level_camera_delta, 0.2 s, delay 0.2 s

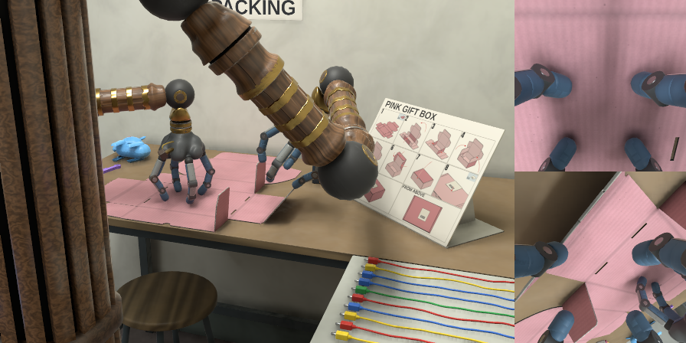R 55 508 1524, -47 85 23, -77 -53 37, 91, tips 0 -56 179, 55 0 179, 0 54 179, -55 0 179. L -216 606 1621, -1 100 0, -91 -1 -42, 85, tips 0 54 179, 51 0 177, 0 -51 177, -51 0 178. Base. Camera 626, 0 32 95, 100 1 0

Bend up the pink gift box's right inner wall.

R461532515500500501493t500506499i500500500m500500500r500500500 L500510499500500499504t500500501i503500501m500497501r497500501 B500500500
